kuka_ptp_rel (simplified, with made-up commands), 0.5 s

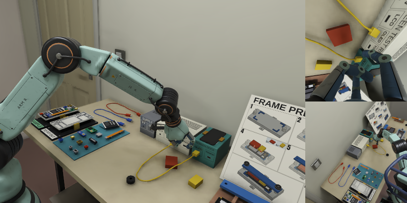R joints 38 24 89 33 41 -57, 524 -328 88, 46 -2 -89, 88 -3 47, 38, tips 0 29 102, 22 13 147, -23 13 146. Torso joints 246. Base. Camera -98 -731 565, 68 64 -37, 70 -71 6

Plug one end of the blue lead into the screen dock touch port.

PTP_REL {A1 -17.25, A2 -12.40, A3 15.33, A4 -27.37, A5 -10.69, A6 52.94}
GRIP(38.0)
